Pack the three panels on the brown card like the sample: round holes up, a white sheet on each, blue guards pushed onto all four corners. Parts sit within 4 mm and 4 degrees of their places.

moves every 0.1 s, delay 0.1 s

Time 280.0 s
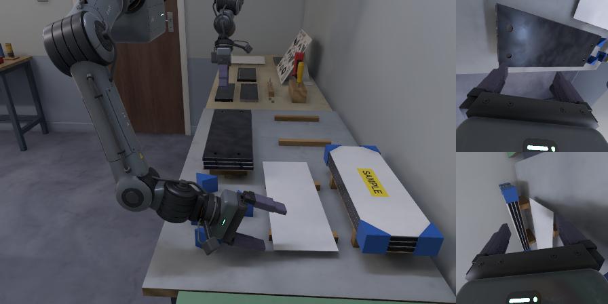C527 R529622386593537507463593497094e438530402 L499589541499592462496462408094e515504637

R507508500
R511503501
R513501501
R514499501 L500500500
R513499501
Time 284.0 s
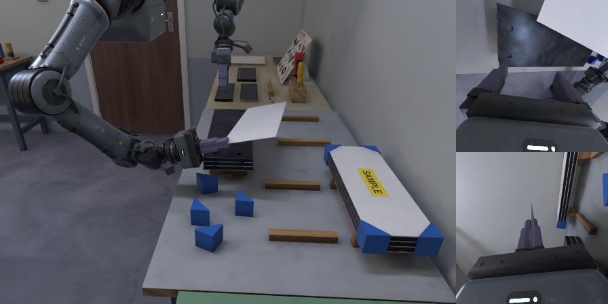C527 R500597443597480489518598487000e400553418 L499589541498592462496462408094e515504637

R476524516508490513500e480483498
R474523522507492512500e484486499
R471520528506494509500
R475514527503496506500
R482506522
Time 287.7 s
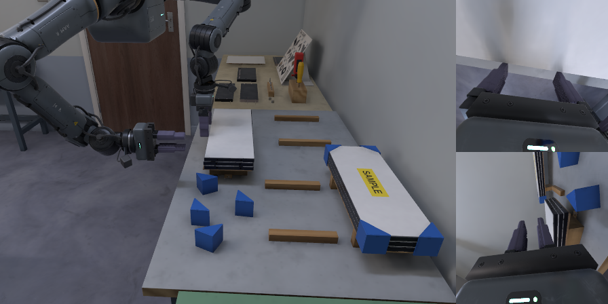C527 R474602453600505500495600497024e391536413 L484612506500600499496499400094e511512568

R501510495492503515500 L507482531500500497500
R501510496492503515500e507493495 L513489544500499496500e514485533
R502510495492504516500e513490491 L515495549500498495500
R501510494491503516500 L517498551501498495500
R501509494491503516500 L518498550501499495500e507478534
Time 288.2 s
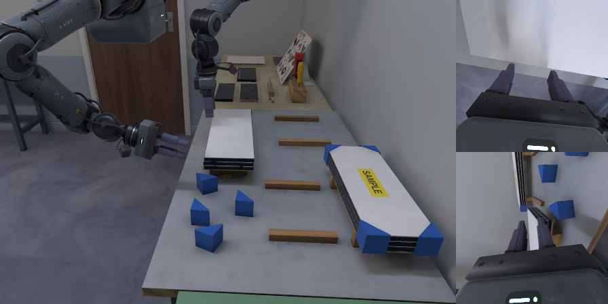C527 R474607450594533491466592483024e397530408 L489605527508600499497499400062e518505587

R500510495492504516500 L517498550500499495500e505475536
R500509495492504516500e514499495 L517498551500498495500e503484541
R500509493492503516500e515500495 L517498551501498495500e503491543
R501508491492503515500e509501497 L518498550501499495500e501497549
R501508490492503516500 L517498550500499495500e496499552
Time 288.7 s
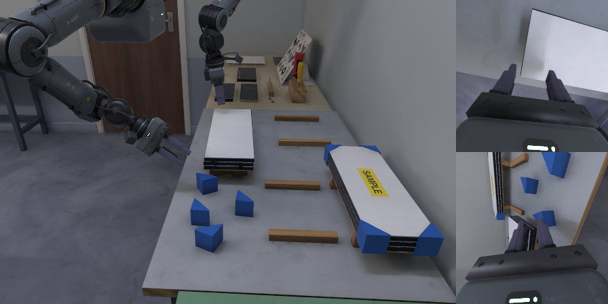C527 R475612447579558478438574473024e403529406 L499604555518598500500500400062e520497610

R502508490492503516500 L516498551500498494500e493498554
R503507487492503516500 L518498550500498494500e488496556
R503508484493503517540 L517498550501499495500e483497557
R504507481495503517540 L516498548501499495500e476507563
R506505479496502516540 L516498545500499495500e468516567
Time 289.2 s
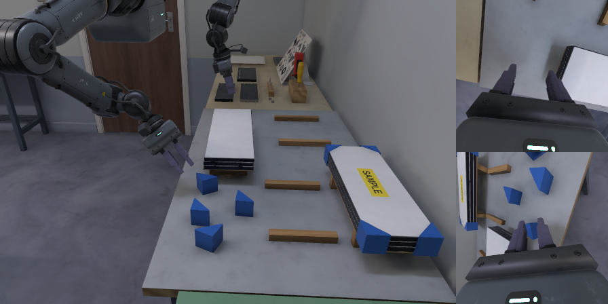C527 R476617440556575466418547468024e412526402 L509603583528596501503500400062e511497643

R507504482497501512540 L512499535500499496500e470516553
R505502485498501508540 L509499523e478510533
R503501487499501506531 L506499517500499498500
R503501487499501506500 L505499515500499498500
R501501487499501506500 L505499516500499498500e483506520
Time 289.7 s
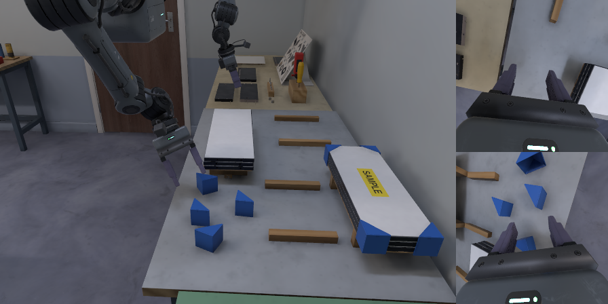C527 R480618430542582461410530467064e437502399 L514602598533594501504499400062e498502664

R500501488500501506500 L505500516e479511522
R504502481501501508500 L506500519500500498500e476508524
R512502466501501511500e494495500 L509499525500499497500e469505526
R516499455502501513500e497490501 L509498523500499497500
R517498452504501513500e502487502 L504499512
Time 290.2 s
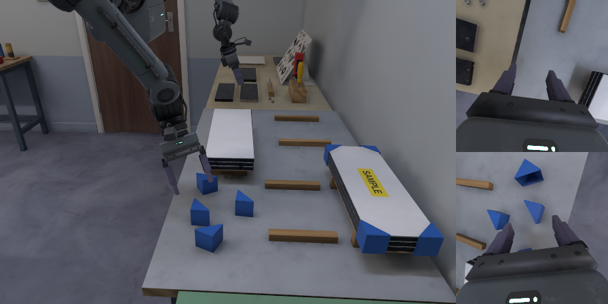C527 R483618420531586460407519468079e436498400 L518602608536593501506499400062e487505674

R517498452504501512500e501493501
R518499454504501510500e498506499
R515506463503500508500
R508514479502500505500
R503515491
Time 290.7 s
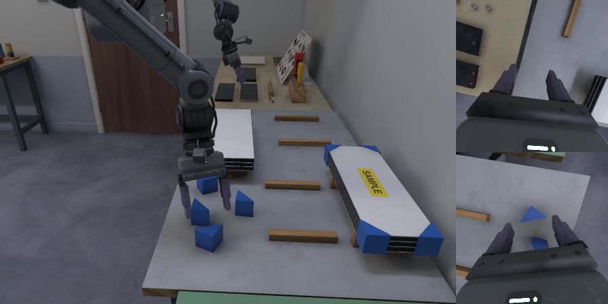C527 R493619394511594467404501470079e434503399 L519602611538593501506499400062e483506677

R500508497
R500502499
hold
hold
R500500500
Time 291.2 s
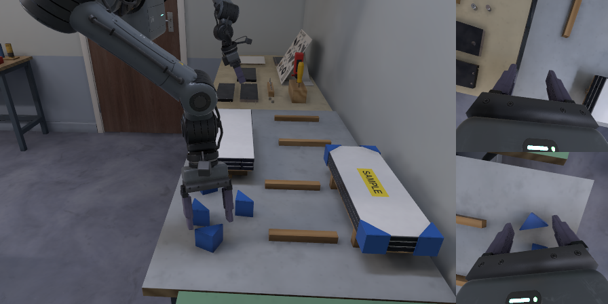C527 R493623393510594467404500471079e432507399 L519602611538593502506499400062e483506677

hold
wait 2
R501509499
R501519496
R500522496
R502519497500501500500
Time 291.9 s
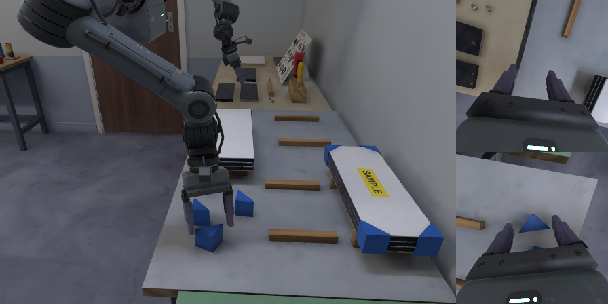C527 R493628391510594467404500471079e427520400 L519602611538593502506499400062e483506677

R501512498
R501504500
hold
hold
R500500500500500500460
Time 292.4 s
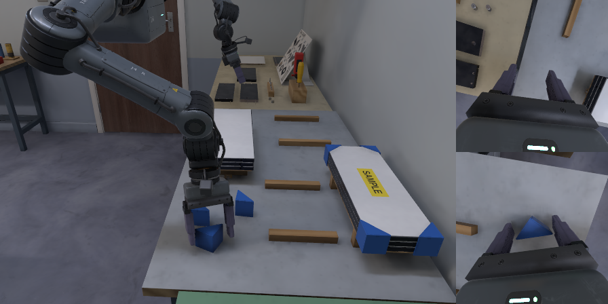C527 R494632391510594467404500471079e425526401 L519602611538593502506499400062e483506677

R500500500500500500460
R500500500500500500460
hold
hold
R500500500500500500460
R500500500500500500490
R500500500500500500490
R500500500500500500490
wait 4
R500488499e503487498
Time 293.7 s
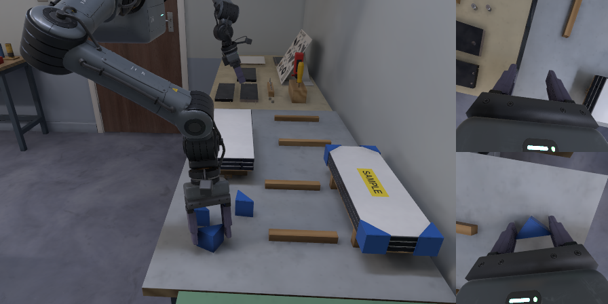C527 R494632391510594467404500471066e425526401 L519602611538593502506499400062e483506677

R500476499
R501469500e524442494
R501467501e533432499
R500463501500499500500e525435505
R501457504500498499500e515440510
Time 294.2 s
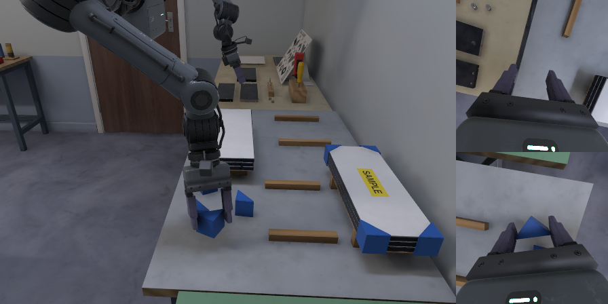C527 R494617391510594467404500471066e437496400 L519602611538593501506499400062e483505677

R503456510499496498500e507448512
R509467521497492495500e503466510
R515479532495488492500e500484505
R517488537495486491500
R519491537495485491500
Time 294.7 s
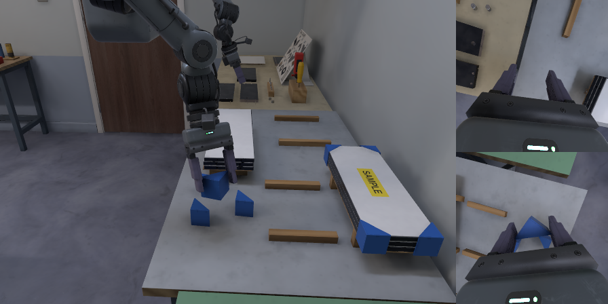C527 R498600400521591465409506460066e438480404 L519602611538593502506499400062e483506677

R519492537495485491500
R518492537495486491500
R517492538495486491500e500514496
R518492538495485491500e500517496
R518492538495485491500e498521495
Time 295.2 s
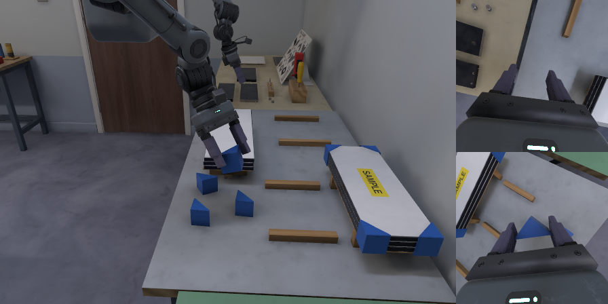C527 R509595423548581466427515433066e438487402 L519602611538593502506499400062e483506677

R518492539495485490500e495525494
R518492539495486490500e494527495
R517492538495486491500
R516492534496487492500
R514492529497489493500
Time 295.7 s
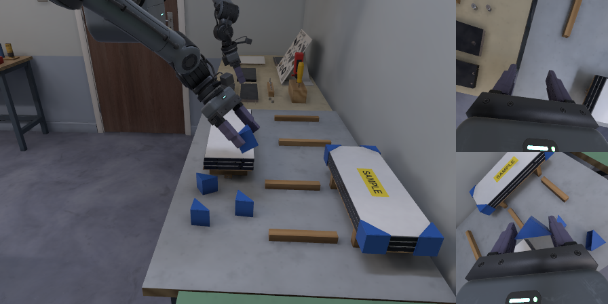C527 R518591442568569473449518416066e435500399 L519602611538593502506499400062e483506677

R513492528496489493500e467567504
R513493530496489492500e469575511
R514493533496488492500e478570518
R516492536495486492500
R516493541494485492500
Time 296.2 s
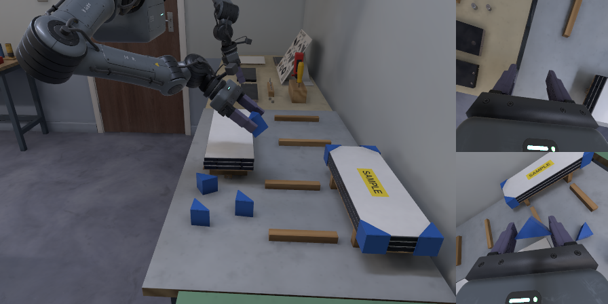C527 R525587458580558484470516406066e422534403 L519602611538593502506499400062e483506677

R515494545494484493500
R514496548495484494500e510535520
R513499549495483496500e516528518
R512501552494483497500e518526518
R509504554494483499500e520523519
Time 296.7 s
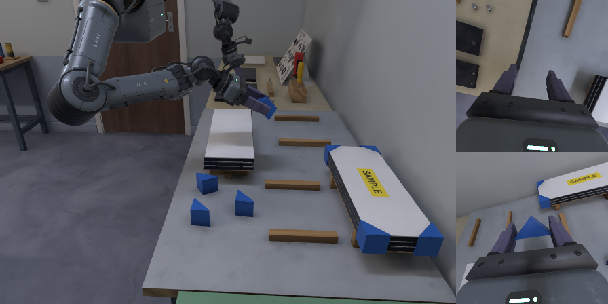C527 R534585486588547507504507400066e426562419 L519602611538593502506499400062e483506677

R507507554494483502500e521521520
R505511553495484504500e524520520
R503513551495485506500e526518522
R501516551494486508500
R499518551494487510500
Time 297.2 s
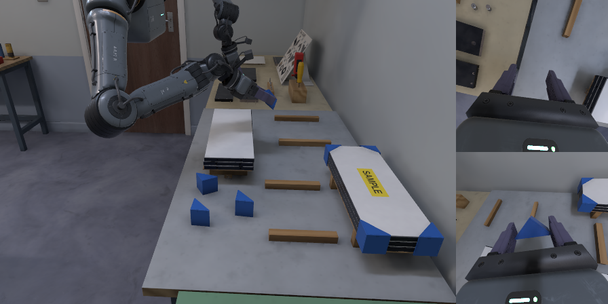C527 R537590516580554527533498406066e440573432 L519602611538593502506499400062e483506677

R497520550494488511500
R496521549494488512500e520526553
R496521548494488512500e515527565
R496521549494488512500e513523572
R496521547494488512500e513515571
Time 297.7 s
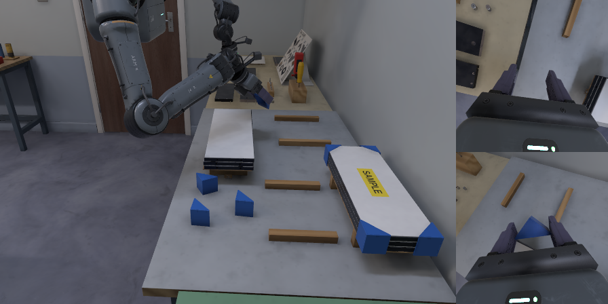C527 R536601543559572536555497416066e452586462 L519602611538593502506499400062e483506677

R495522543494489511500e512507563
R494524530495492508500
R494525517497495505500
R494525504499497503500
R495522497
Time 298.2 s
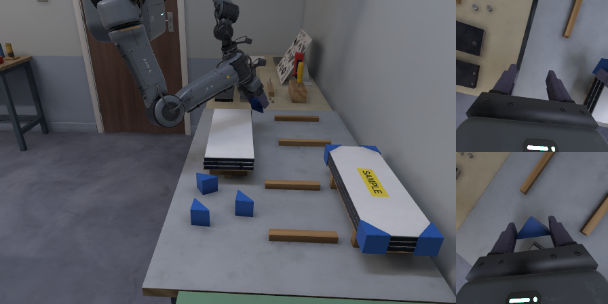C527 R533614561542583537567500426066e457587477 L519602611538593502506499400062e483506677

R497513497
R499504499
R500500500
hold
hold
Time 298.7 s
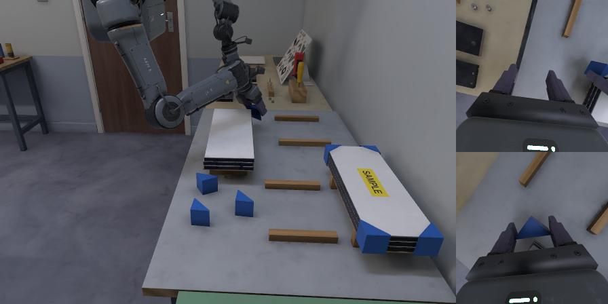C527 R532618560541583538567500426066e457587473 L519602611538593502506499400062e483506677

hold
Re509496493
R500500501e521489485
Re527485482
Re528482482
Re528481483
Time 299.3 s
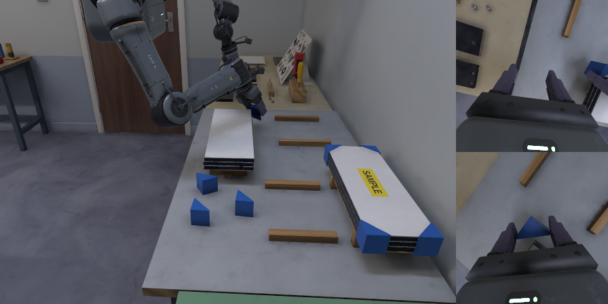C527 R533618560542583537567500426066e467580466 L519602611538593501506499400062e483506677

R499500500e529479485
Re528477486
Re527475489
Re527474491
Re527473492
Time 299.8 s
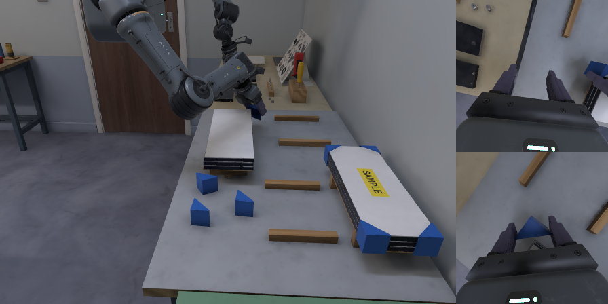C527 R532618560541583537567500426066e483567458 L519602611538593502506499400062e483506677

Re526472495
Re525470497
Re524469499
Re522469501
R499500499e519471502
